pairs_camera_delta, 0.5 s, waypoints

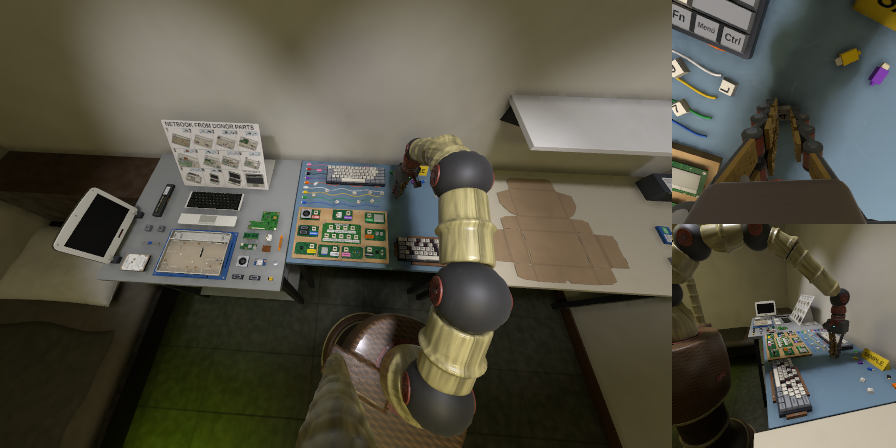R 298 -151 1072, 0 44 90, 93 -32 16, 14. Base. Camera 919, 0 -44 -90

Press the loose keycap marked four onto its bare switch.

position x=+2 y=-9 z=-37 rotation rx=+0.0 ry=+5.7 rz=+11.2 grip=-5 | base forward=+0 left=+0 turn_left=+0.0
